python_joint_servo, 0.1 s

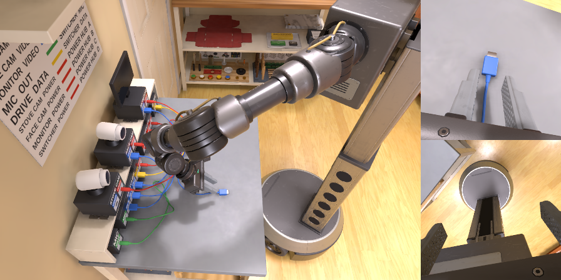R joints 141 23 -80 131 -74 53 -149, 293 -119 512, 0 0 -100, 0 -100 0, 110. L joints 76 70 -120 84 -73 30 135, 244 523 55, -51 -39 -77, -61 79 0, 28. Torso joints 892. Base. Camera -53 916 924, 39 -50 -78, -80 -60 -1
right.servo_j([2.455, 0.401, -1.394, 2.290, -1.291, 0.934, -2.601])
right.gripper.move(0.110)
left.servo_j([1.327, 1.230, -2.103, 1.462, -1.274, 0.524, 2.355])
left.gripper.move(0.028)
torso.move(0.892)
base.move(0.000, 0.000, 0.000)

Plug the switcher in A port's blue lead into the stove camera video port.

left.servo_j([1.290, 1.209, -2.105, 1.411, -1.257, 0.570, 2.353])
